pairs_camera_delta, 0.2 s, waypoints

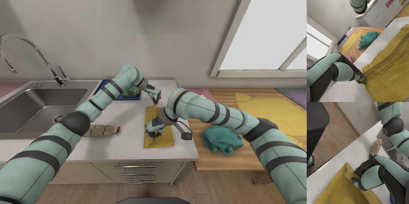R 12 137 423, 13 65 75, -99 9 9, 1, tips 14 35 103, 17 47 104, 3 49 105. L 14 1 566, 13 73 68, -99 9 9, 0, tips 13 -36 106, 14 -44 106, 3 -37 104. Base. Head 0 35. Camera 1365, 0 -73 -68

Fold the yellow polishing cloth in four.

R: position x=+13 y=+7 z=+7 rotation rx=-0.1 ry=-0.5 rz=+0.6 grip=-1 thumb thumb_x=+0 thumb_y=+5 thumb_z=-2 index index_x=+0 index_y=-5 index_z=-2 middle middle_x=+0 middle_y=-1 middle_z=+0 | L: position x=+13 y=+7 z=+7 rotation rx=-0.1 ry=-0.5 rz=+0.6 thumb thumb_x=+1 thumb_y=-20 thumb_z=-7 index index_x=+3 index_y=+13 index_z=-5 middle middle_x=+1 middle_y=+2 middle_z=-1 | base forward=+0 left=+0 turn_left=+0.0
